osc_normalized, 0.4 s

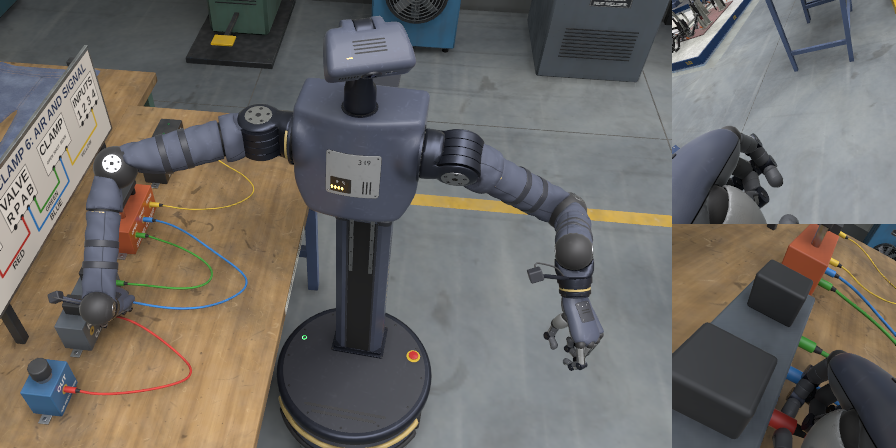R 376 -559 32, 2 -24 -97, -100 -8 0, 1, tips 18 35 105, 18 57 107, 7 44 67, -10 40 59, -21 40 54. L 402 480 217, 14 -19 -97, -82 -57 -1, 14, tips 17 -26 106, 17 -68 108, 6 -44 74, -10 -40 66, -22 -39 59. Base. Camera 1221 187 1366, -68 -14 -72, -20 98 0

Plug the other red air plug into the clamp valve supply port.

[0.019, -0.083, 0.002, 0.000, 0.000, 0.000, 1.00, 0.000, 0.000, 0.000, 0.000, 0.000, 0.000, 0.000, 0.004, -0.019, -0.003, 0.008, -0.014, -0.003, 0.009, -0.012, 0.000, 0.000, 0.000, 0.000, 0.000, 0.000, 0.69, 0.000, 0.000, 0.000, 0.000, 0.000, 0.000, 0.000, 0.000, 0.000, 0.000, 0.000, 0.000, 0.000, 0.000, 0.000, 0.000, 0.000, 0.000]
